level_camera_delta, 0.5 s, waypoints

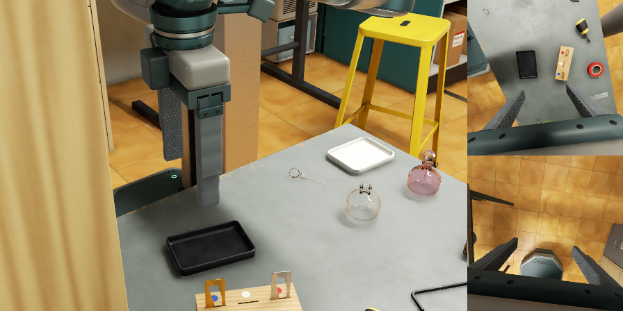R -666 301 898, 0 100 0, -60 0 80, 128. L -51 374 567, 0 100 1, 44 1 -90, 98. Camera 1318, 0 53 85, 100 0 0

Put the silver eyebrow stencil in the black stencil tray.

R500500500500500500500 L614579453499533500466
